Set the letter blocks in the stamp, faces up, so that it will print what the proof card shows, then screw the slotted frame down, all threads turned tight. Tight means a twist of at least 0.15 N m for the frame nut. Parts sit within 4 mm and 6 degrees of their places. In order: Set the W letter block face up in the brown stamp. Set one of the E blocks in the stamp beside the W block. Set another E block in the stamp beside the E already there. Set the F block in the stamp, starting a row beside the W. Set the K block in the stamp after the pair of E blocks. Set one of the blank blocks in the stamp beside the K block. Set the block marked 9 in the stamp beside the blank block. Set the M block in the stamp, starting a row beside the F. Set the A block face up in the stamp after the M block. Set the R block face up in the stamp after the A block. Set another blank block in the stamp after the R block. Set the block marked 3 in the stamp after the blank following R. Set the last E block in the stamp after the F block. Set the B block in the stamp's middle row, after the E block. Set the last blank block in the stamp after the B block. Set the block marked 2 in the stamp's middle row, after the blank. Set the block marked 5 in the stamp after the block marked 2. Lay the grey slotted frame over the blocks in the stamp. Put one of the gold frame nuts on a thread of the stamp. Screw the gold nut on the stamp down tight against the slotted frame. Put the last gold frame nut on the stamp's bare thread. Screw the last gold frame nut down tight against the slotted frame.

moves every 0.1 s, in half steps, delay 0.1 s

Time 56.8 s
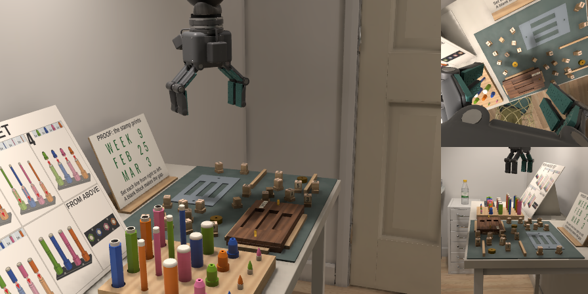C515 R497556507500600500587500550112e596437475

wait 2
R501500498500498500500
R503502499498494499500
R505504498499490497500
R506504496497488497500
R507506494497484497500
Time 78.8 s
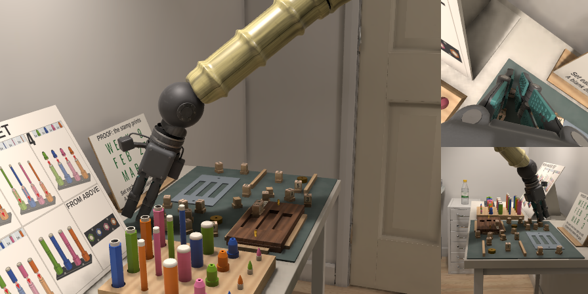C515 R460605502458591502504500600013e584486513

hold
R500498500
R500494500e506502507
R500478500
R504460501500498500500
R516444498500488500500
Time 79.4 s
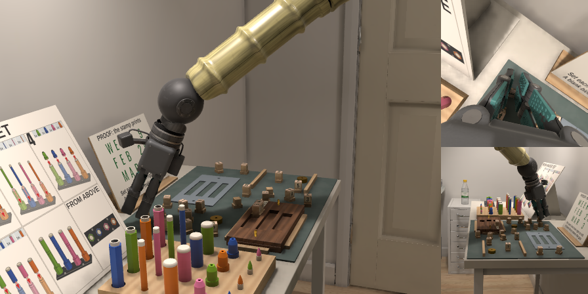C515 R460602502458591502504500600014e585486514

R536442495500476500500
R564456495500460500500e584510567
R586472493500444500500
R604488493497432501500
R613496490498426499500
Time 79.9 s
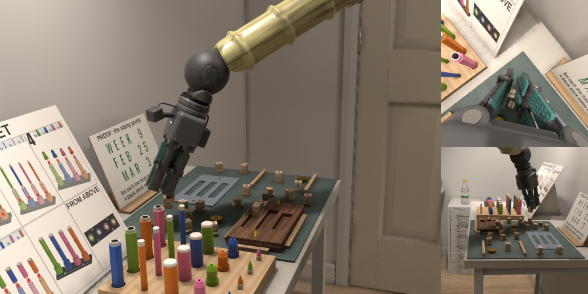C515 R476590501460591488469499595014e603485527

R622502489498422499500e611580579
R621502491498422499500e601578565
R612502492498428499500e583566547
R599504493498436499500e567550532
R578514493499452497500e543540521
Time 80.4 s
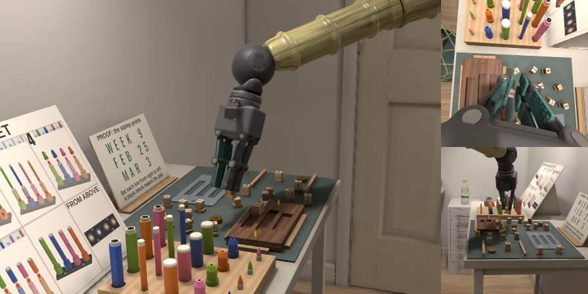C515 R507590499476591465416499554014e631502545

R553524497499466497500
R527522497499482497500
R507514498
R501506498
hold
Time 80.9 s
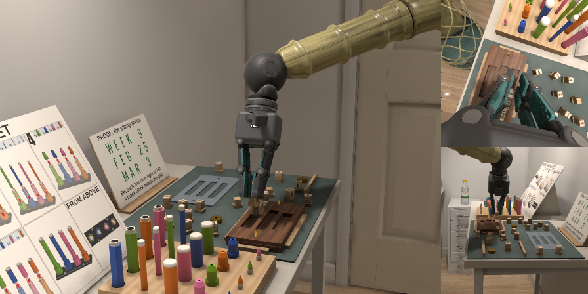C515 R517594498485591460406500535014e638509549

R500502500
hold
hold
hold
R498516499
R498530499503500499500
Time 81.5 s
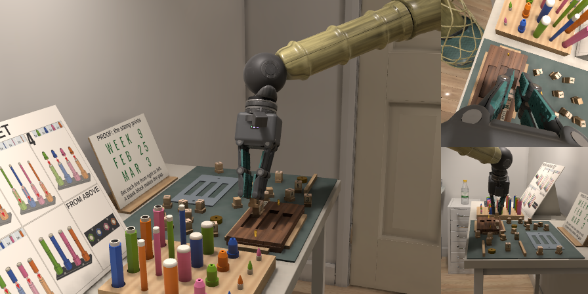C515 R517594498485591460406500535014e638509549

R500530500
R500520500
R501512503
R500508504
R499506502
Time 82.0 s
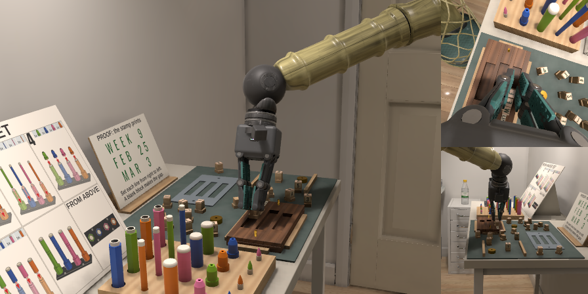C515 R517601498486591461406501535014e636511549

R500506500500500500503
hold
hold
hold
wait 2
R500476500e504492500
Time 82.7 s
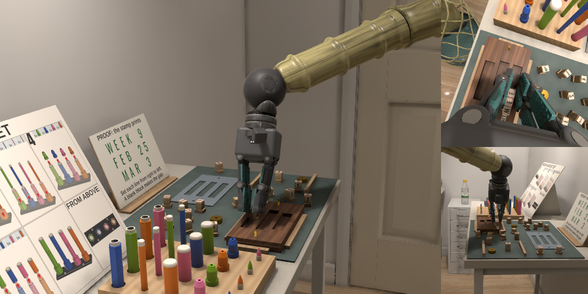C515 R517602499486591461406501535017e636512549

R497454501500500500503e505482498
R483452511500502500500e493484495
R465466523
R440484539500504500500
R420496553499506502500e447516488
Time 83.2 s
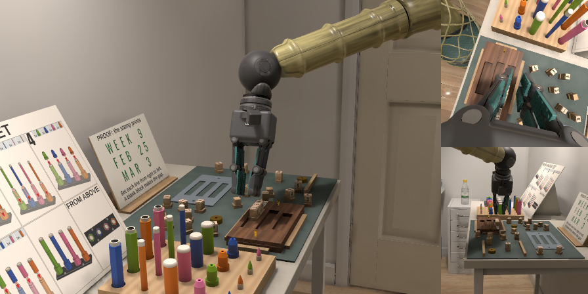C515 R514593501486591461407501536020e635509548

R411500558499508502500e437528486
R414504557499508502500e437530484
R431520544499506502500e446530485
R454534530502504501500e461530489
R476528517e481520495
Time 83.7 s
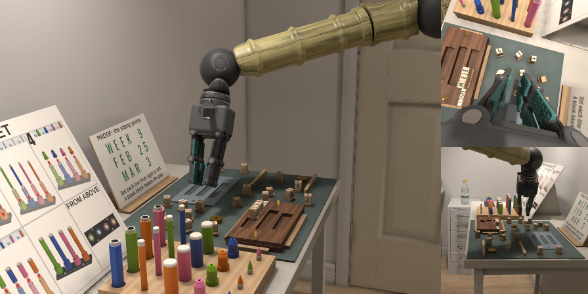C515 R492594515483590461409501541020e619516544

R493514506e498508499
R500504500e502500501
Re502498501
hold
R500502500
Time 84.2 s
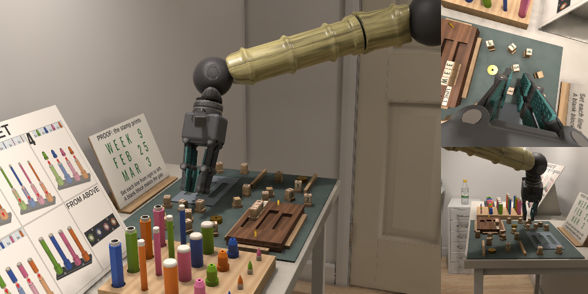C515 R489598518482591462409500542020e616518543

hold
hold
hold
R501520498
R501538496
R501536496
